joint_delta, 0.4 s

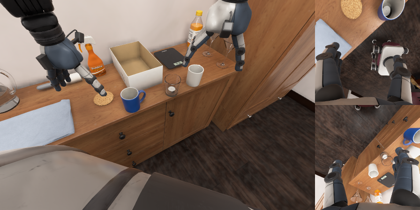R joints 145 7 50 84 142 74 141, 550 -33 294, 0 0 -100, 0 100 0, 126, tips 0 -75 145, 23 74 147, 0 74 147, -23 74 147. L joints 168 -15 -31 128 35 -46 37, 405 340 226, 2 -1 -100, -2 -100 1, 126, tips 0 76 145, 23 -74 147, 0 -74 147, -23 -74 147. Torso joints 177. Camera 170 21 514, 62 18 -77, 28 -96 0

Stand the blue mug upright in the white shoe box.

R501500500500500500500500 L476620591502579640354500
